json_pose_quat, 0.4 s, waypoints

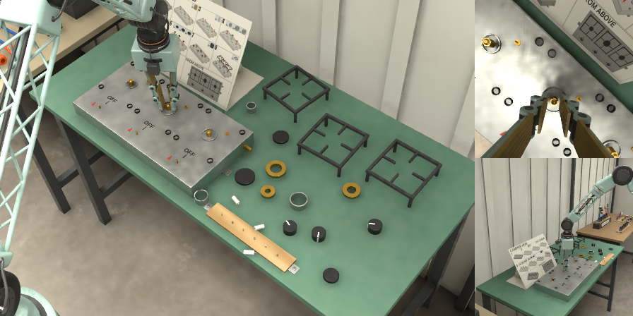R 804 307 87, 0 0 -100, 57 -82 0, 25. Camera 21 -810 1435, 43 46 -78, 67 -74 -6
{"arm": {"position": [0.804, 0.307, 0.087], "rotation": [0.001, -0.954, -0.298, -0.001], "gripper": 0.025}}

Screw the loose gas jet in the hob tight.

{"arm": {"rotation": [0.001, -0.816, -0.578, -0.001]}}
